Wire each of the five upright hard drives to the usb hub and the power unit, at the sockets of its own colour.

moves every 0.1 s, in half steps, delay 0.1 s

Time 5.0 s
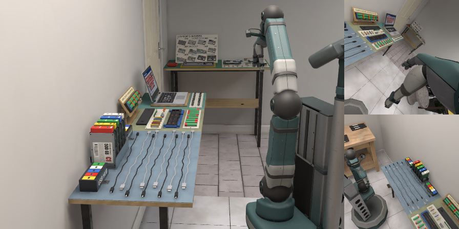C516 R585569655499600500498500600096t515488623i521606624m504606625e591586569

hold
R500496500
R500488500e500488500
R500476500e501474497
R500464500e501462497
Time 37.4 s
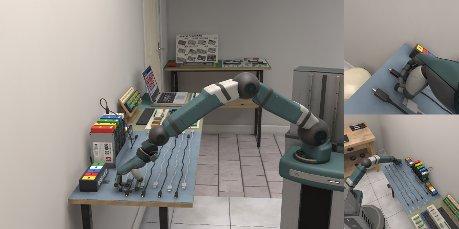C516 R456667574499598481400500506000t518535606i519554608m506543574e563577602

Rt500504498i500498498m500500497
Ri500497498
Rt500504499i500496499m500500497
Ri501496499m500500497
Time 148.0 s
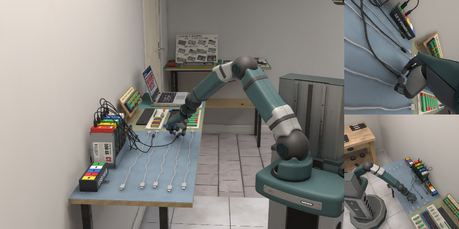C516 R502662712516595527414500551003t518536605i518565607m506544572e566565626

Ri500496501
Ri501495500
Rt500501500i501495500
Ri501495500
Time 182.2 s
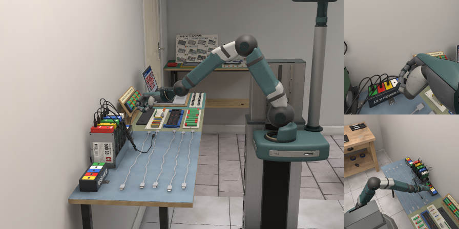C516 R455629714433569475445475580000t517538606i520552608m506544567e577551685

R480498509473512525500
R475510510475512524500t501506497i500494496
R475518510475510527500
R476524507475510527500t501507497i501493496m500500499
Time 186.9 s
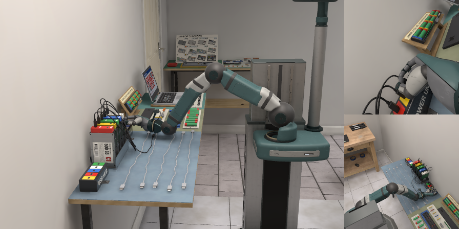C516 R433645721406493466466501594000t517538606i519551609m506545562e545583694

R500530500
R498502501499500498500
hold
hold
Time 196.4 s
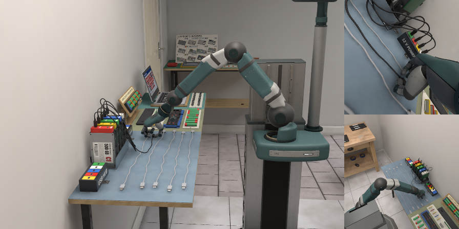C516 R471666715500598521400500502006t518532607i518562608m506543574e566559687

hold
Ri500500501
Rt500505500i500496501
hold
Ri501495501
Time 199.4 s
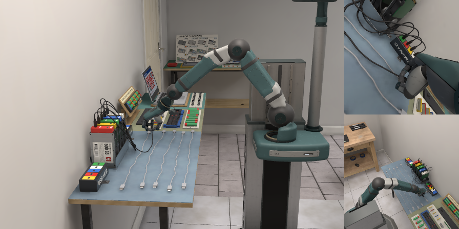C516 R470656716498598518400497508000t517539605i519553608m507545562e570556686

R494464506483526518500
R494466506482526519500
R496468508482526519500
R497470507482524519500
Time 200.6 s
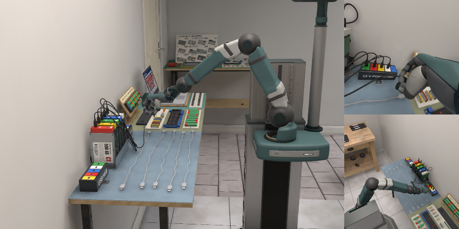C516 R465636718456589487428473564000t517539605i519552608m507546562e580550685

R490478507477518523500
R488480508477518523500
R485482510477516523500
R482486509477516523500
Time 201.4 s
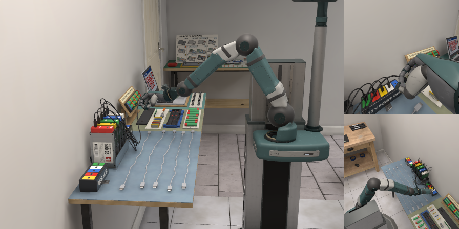C516 R457628722425560475455481588000t517539605i519552608m507546562e578551686

R475516510475512524500
R477522508473510525500
R475524510473510525500
R472524509475508524500
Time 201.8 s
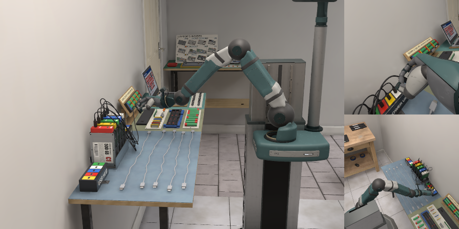C516 R451631723413540471465491593000t517539605i519552608m507546562e570556689

R472524509473508525500
R472524509475506524500
R471524510476504521500
R467522512482504517500
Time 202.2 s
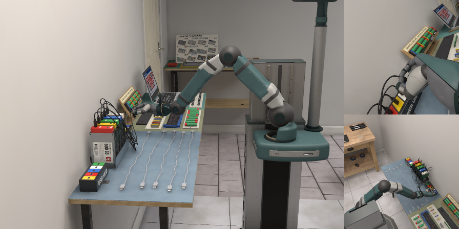C516 R444636725406518470470504595000t517539605i519552608m507546562e561563692

R463520513
R463518513498500501500
R471512510
R480506506
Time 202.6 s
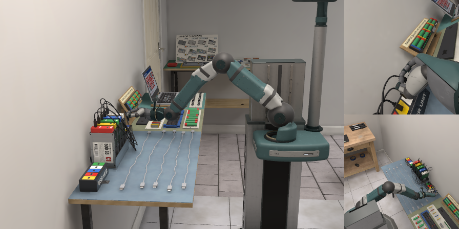C516 R436640727405511470471508595000t517539605i519553608m507546562e554571694

R489504505
R493502504
hold
R500500500
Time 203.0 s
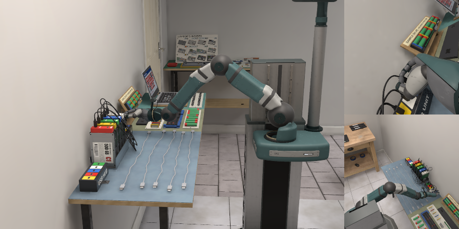C516 R434640728405511470471508595000t517539605i519553608m507546562e552574695

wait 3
R500500500498500501500
R500502500498500504500
R502502499496500505500
R502502499496500505500
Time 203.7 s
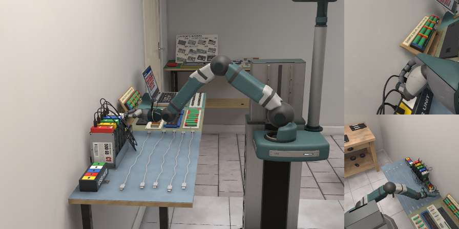C516 R434641728405509470471509595000t517539605i519553608m507546562e552574695

R503502501496500505500
R501502502496500505500
R500502500496500508500
R500502500493500512500
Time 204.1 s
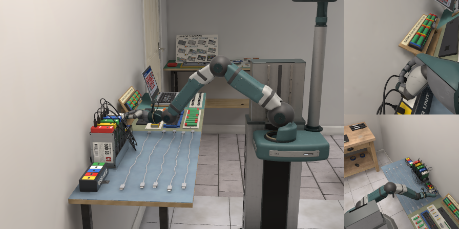C516 R434641728405505470471511595000t517539605i519553608m507546562e551575695

R502506499490500517500
R502508499486500519500
R502508499488500515500
R503510501
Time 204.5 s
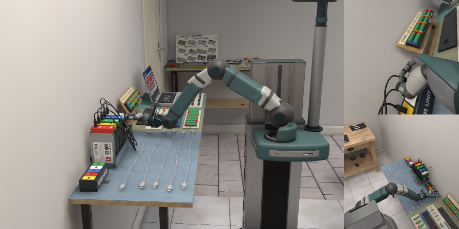C516 R434642728405491471470515594000t517539605i519553608m507546562e549579696

R501510502499500503500
R500512500
R500512500
R500512500t502512494i503488492
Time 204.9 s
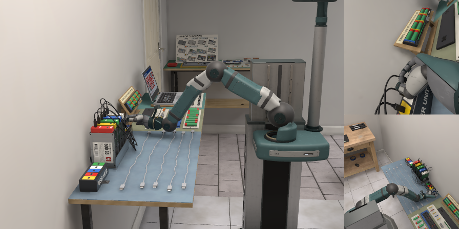C516 R434644728405489471469515594000t517539605i519552608m507546562e547581697

R500516500t502514492i503486490
R500518500t503517490i504484488
R500520500t503519488i504482486
R500522500t503521486i505480484
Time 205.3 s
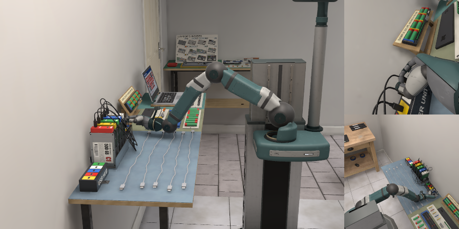C516 R435645728405488471469515594000t518539606i519552608m507546562e546582697

R500520500t504523484i506478482
R500524500i505478482
R500530500
R502534499
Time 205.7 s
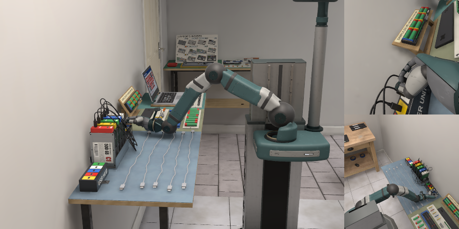C516 R434646728405488471469514594000t518539606i519552608m507546562e546584697

R500502500499500498500
hold
hold
R500504500
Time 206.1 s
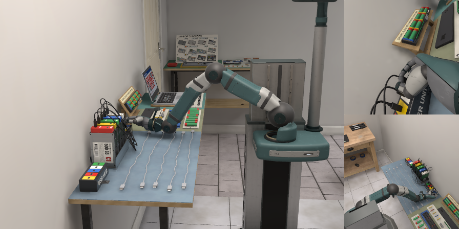C516 R434646728405488471469514594000t518539606i519552608m507546562e546583697

hold
hold
R500500500
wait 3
Rt504523484i505479482
Rt502515491i503487489m500499504
Rt501501499i500502496m500499506
Rt500493501i499510499m500499507
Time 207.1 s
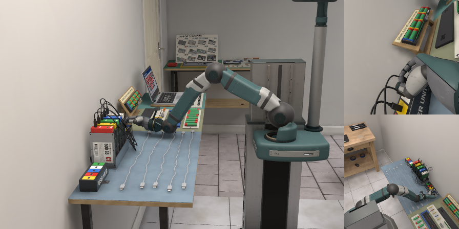C516 R434645728405488471469515594000t517539606i519552608m507545564e546583697

Rt500491501i498511499
Rt500491502i499510501
Rt500496500i499504501m500500502
Rt500500499i500500501m500499505
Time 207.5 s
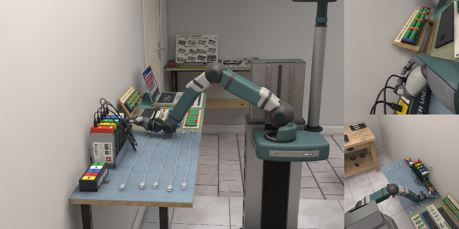C516 R434646728405488471469515594009t518530607i518564607m507544570e546583697

R503500501t500501499i500498500
R511500502t500501500m500500502
R522500504501502497500m500500501
R532496508
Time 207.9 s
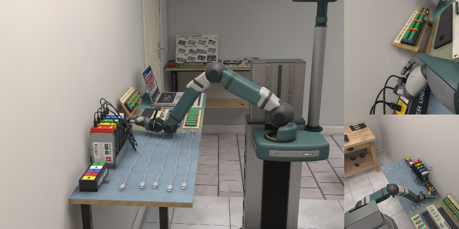C516 R436646729405488471470515594007t518531606i518563608m507543574e546583697

R538490510500504500500
R545484513500504500500
R548480504502504499500t500499500i500501500
R553482474506500494500
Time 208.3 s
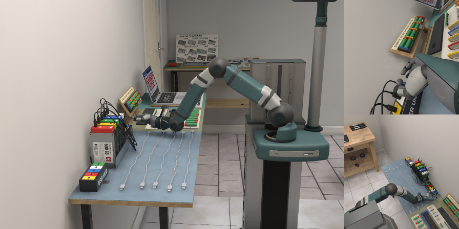C516 R445643731404490474473515595007t518531607i518563608m507543574e550577698

R557486445510494486500
R562484427514492481500t500499500i500501500
R565482418515490480500
R567482414517488479500
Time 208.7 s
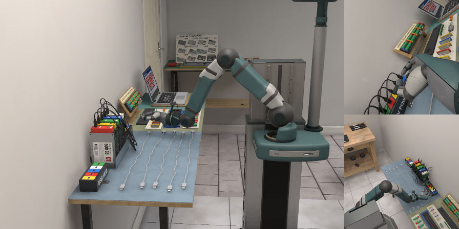C516 R458640719405502470470510595008t518530606i518564608m507543575e559566693

R563482412519486478500
R557484409520482477500
R549486404520480477500
R538490402520478477500
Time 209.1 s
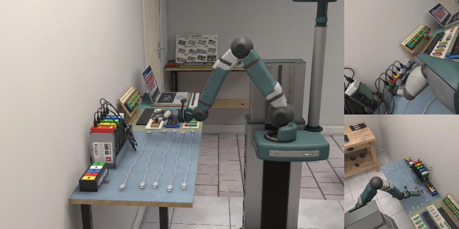C516 R472637701410522462461503592009t518530606i518564608m507543575e573554684

R526492403522476478500
R516494405523474480500
R510498407521474481500
R501498408521474481500
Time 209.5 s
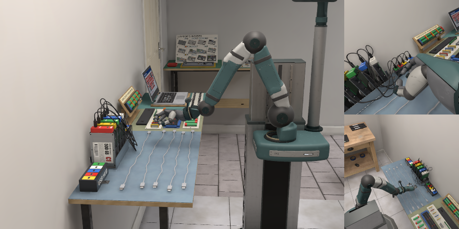C516 R478637681423543452445495584009t518530606i518564608m507543575e584547677

R493498411522472483500
R490500410520472484500
R489502411520472484500
R488502414522472486500
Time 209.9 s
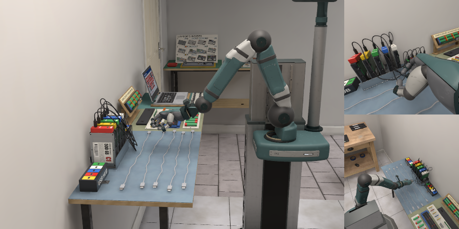C516 R477638662440560446429491570009t518530606i518564608m507543575e589546673

R488502414520472487500
R487502412520472487500
R485504414521472488500
R483504413521470488500
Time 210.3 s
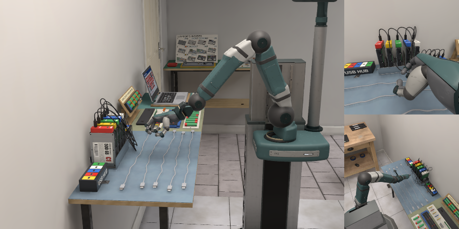C516 R475639644458574447415490552009t518530606i518564608m507543575e587546669

R480506412521470488500
R475508413520472491500
R470512412520472491500
R463514409520472491500
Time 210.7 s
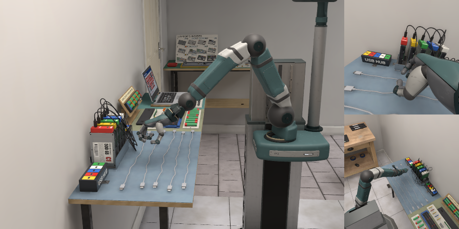C516 R470641626476585452405490530009t518530606i518564608m507543575e581549664

R458518408520472491500
R449520409520472491500
R443524411522472493500
R438526414520474494500
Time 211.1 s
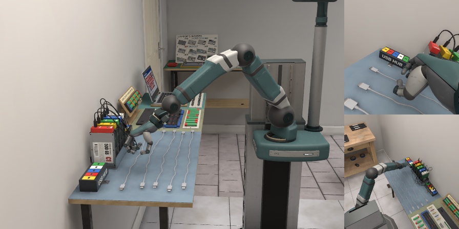C516 R461645607492593463400494508009t518530606i518564608m507543575e569557656

R439526420517476493500
R447522435514482496500
R459516450509486499500
R475508471504492499500
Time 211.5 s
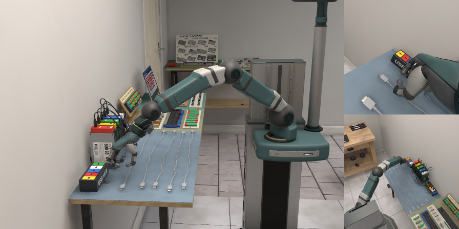C516 R449651592502597475400500491009t518530606i518564608m507543575e555573646

R487504485
R494502492
R497502495
R499502498500498500500
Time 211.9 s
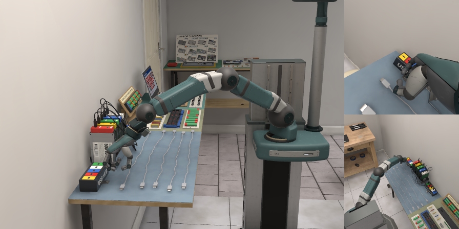C516 R446652588503597476401500488009t518530606i518564608m507543575e551579643

hold
R500498500500500500500
hold
hold
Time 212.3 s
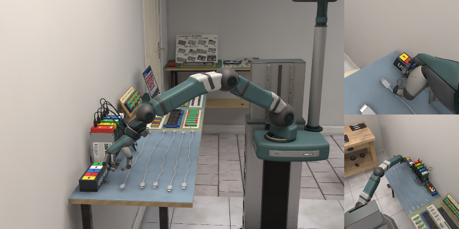C516 R446652588503597477401500488009t518530606i518564608m507543575e551579643

R514518500
R527536497
R521544495498500501500
R507544500
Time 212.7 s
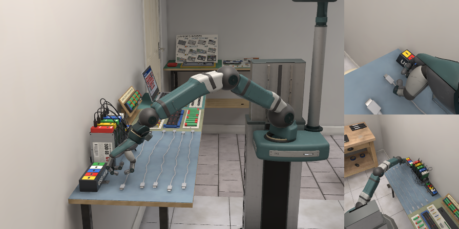C516 R450657588503597476401500487009t518530606i518564608m507543575e552578643

R501538502
R500532500
R500526500
R500522500
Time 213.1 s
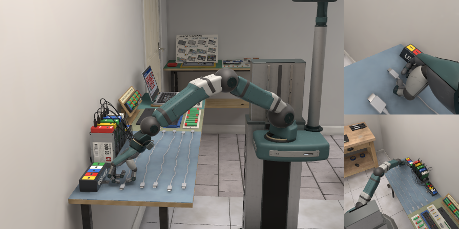C516 R450665588503597476401500487009t518530606i518564608m507543575e550580642

R500512500
R500504500
Rt500505500i500495500
hold
hold
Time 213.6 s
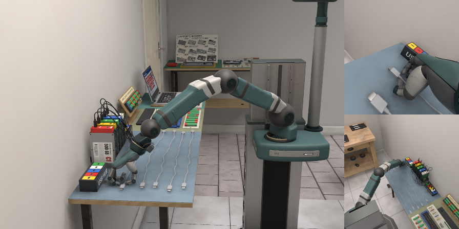C516 R450667588503597476401499488008t518530606i518564608m507543575e550581642

Ri501495500
Ri501495500
Rt500502500i501495500
Rt500502500i500495500
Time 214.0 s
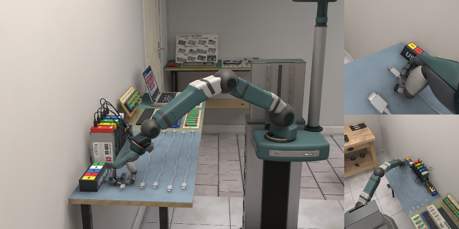C516 R450667588502597476401499488001t518535606i519558608m507543575e550581642

Rt500503500i500495500
Rt500503500i501495499
Rt500498500i501495499
Rt500501499i500498499m500500499
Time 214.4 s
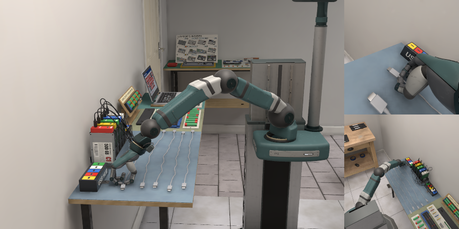C516 R450666588502597476401499488000t518536606i519553608m507543575e550581642

Rt500503499i500497498m500500497
Rt500504499
Rm500500497
Rm500500497
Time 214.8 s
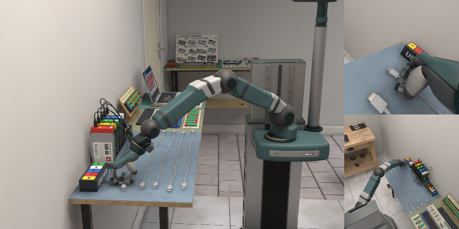C516 R450667588502597476401499488000t518536606i519552608m507543572e550581642

hold
Rm500500497
R500502500
R500488500
R500472500m499500501
R501456502501498502500i501496498
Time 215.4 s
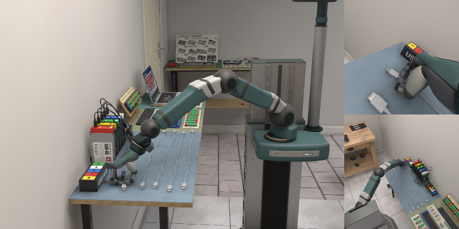C516 R450666588503597476401500488000t518536606i519552608m507543568e550581642

R501448504503494505500
R499452506508486512500t501504498
R499460506512478518500m500501499
R499464506514476522500t501505497i501495497m500501498
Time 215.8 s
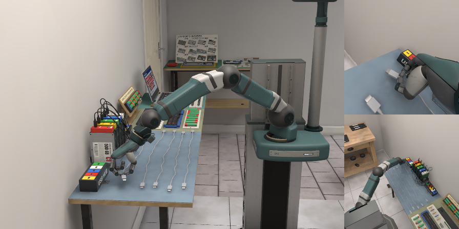C516 R450656589499598479402496482000t518536606i519552608m506543569e553576644

R499466506516474523500t501506497m500500497
R500470507516476523500
R500472507518476524500t500507497i500494497m500500497
R499472506518476524500
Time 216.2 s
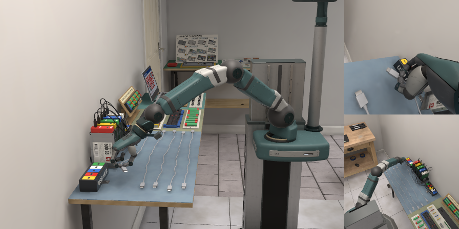C516 R449649591485598489409482463000t518537606i520552608m506544566e556571645

R499474506518478524500
R499476506518478524500i501493496m500501498
R500476507520480525500
R498478508520480525500
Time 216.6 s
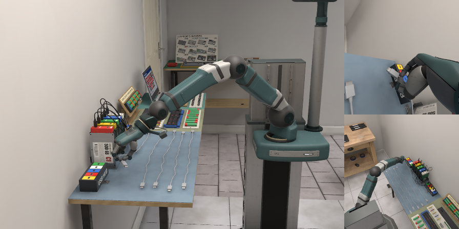C516 R448643592468595499421473445000t517537606i519551608m506544564e560567647

R496478508520482525500
R496478508520482525500
R496480508522482526500
R494480509522484526500
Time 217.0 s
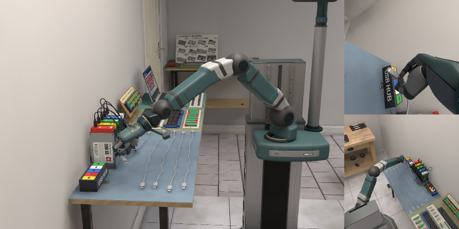C516 R446638594450586507436468430000t517537606i519551608m506545563e562564648

R492482510522484526500
R490484514523486528500
R487486513523488528500
R486488512523488528500
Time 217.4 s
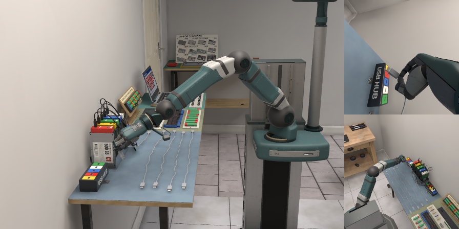C516 R444633597433572514451470418000t517537606i519551608m506545563e564563649

R485492513525490527500
R481494515525492527500
R480500516525492527500
R477504516526494528500
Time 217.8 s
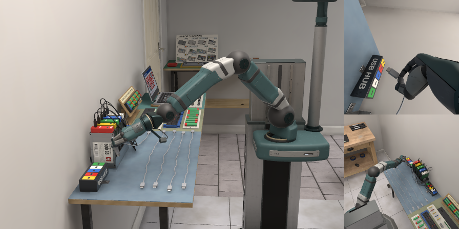C516 R440630600418554519464478410000t517537606i519551608m506545563e563563649

R474506515526494528500
R474508515525496527500
R473510518525496527500
R473510518525498527500
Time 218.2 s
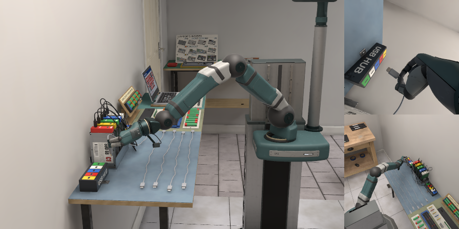C516 R434631603408532524471489405000t517537606i519551608m506545563e559567649

R471510517523500523500
R465510519514502514500
R461512521506504506500
R467512520501504502500
